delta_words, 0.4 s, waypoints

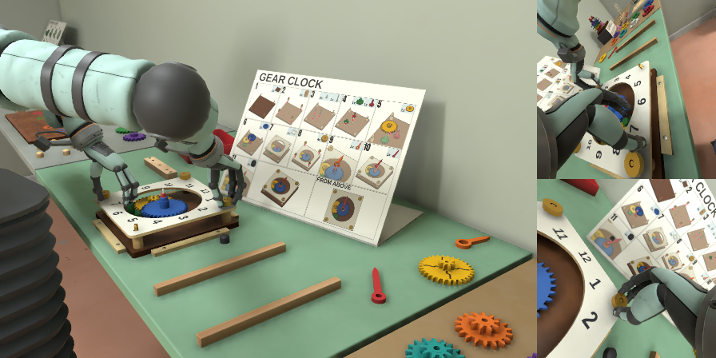R -91 404 950, 0 100 0, 69 0 72, 16, tips 11 24 104, 21 54 106, 4 51 105. L -320 400 963, 0 100 0, -95 0 32, 51, tips 13 -9 105, 20 -72 105, 5 -72 106. Base. Camera 461, -1 36 93, 100 2 0

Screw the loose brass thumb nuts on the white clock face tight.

R left 1 up 1 away 1 tipaway 0 close 15t512522492i497481493m501495498 L left 14 down 1 away 2 open 2t499502499i500499501m500501499 B500500500
